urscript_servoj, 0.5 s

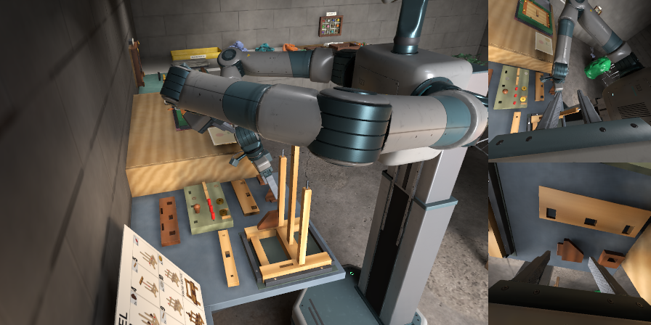R joints 92 38 -125 124 -86 64 -103, 358 -199 47, -37 -2 -93, 6 -100 0, 96. L joints 106 26 -100 85 -23 78 -28, 525 -20 414, -55 -59 -59, -75 4 66, 40. Torso joints 793. Base. Camera 704 771 759, -21 -84 -50, -97 26 -3
servoj([1.5974, 0.6684, -2.1862, 2.1712, -1.5004, 1.1253, -1.8044]) # right
rq_move(63) # right
servoj([1.8451, 0.4576, -1.7422, 1.4891, -0.3986, 1.3527, -0.4804]) # left
rq_move(176) # left
set_torso([0.793])
set_base([0.000, 0.000, 0.0000])

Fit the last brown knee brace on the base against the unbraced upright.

servoj([1.5834, 0.6664, -2.1914, 2.1681, -1.5171, 1.1180, -1.7992]) # right
servoj([1.8453, 0.4595, -1.7420, 1.4907, -0.3988, 1.3531, -0.4802]) # left
set_base([0.000, 0.000, 0.0002])
